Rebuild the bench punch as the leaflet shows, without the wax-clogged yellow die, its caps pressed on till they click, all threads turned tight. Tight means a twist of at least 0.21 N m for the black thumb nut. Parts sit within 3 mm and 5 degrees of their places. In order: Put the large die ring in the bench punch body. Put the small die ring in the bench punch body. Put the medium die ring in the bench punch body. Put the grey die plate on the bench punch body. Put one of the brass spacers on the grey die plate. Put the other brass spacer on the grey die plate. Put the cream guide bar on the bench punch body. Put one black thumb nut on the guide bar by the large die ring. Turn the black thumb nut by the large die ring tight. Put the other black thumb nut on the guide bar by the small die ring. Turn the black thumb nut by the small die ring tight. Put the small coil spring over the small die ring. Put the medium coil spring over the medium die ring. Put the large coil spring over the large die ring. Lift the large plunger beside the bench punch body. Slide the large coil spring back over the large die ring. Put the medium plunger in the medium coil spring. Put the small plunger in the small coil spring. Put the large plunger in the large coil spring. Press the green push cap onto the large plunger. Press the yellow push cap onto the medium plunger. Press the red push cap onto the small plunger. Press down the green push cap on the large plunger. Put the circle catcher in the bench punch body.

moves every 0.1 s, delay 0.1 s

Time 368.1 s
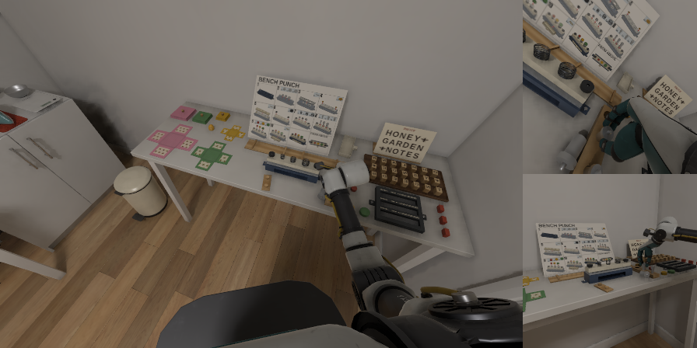C550 R573664379501600504533496594019t515529624i524563625m506563626r490540560l479539554e562626274

R490458505
R479456512t501517495i498492497m500490496l500501498
R468460519t501519494i498491497m500489496r499501499
R459468525t501521493l500501499
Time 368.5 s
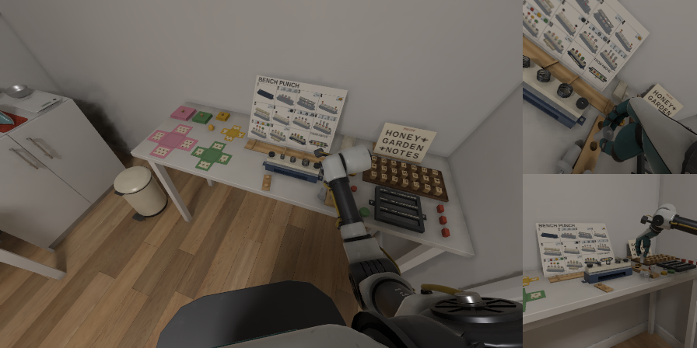C550 R568651382501600504533496594019t515529624i524563625m506563626r490541557l479541552e560625278

R454475528r500501499l500501499
R452480529i499491497m499488495r500501499
R452480530
R453480529
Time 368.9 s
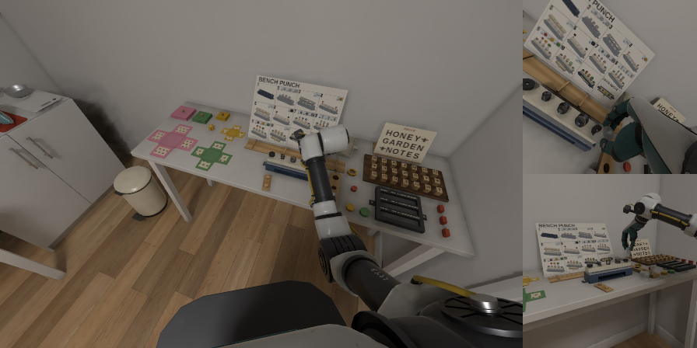C550 R551642393501600503533496594019t515529624i524563625m506563626r490542556l478542551e544620290

R453483529
R458495525
R465507521
R479515512
